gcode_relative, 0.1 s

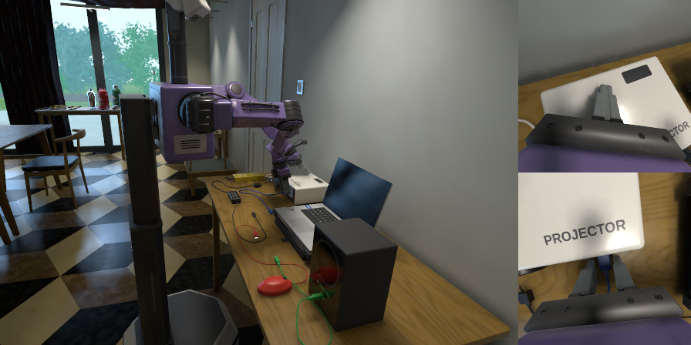R 517 -2 66, 26 -3 -97, -10 -99 0, 33. L 689 78 108, 56 -39 -73, -58 -82 0, 0. Base. Camera -166 -1139 585, 41 86 -31, 91 -42 3

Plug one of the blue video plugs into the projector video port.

T1 G91 G1 X-7.9 Y-11.4 Z6.9 A0.2 B0.7 C2.8 S32.6
T2 G91 G1 X-0.2 Y0.1 Z5.5
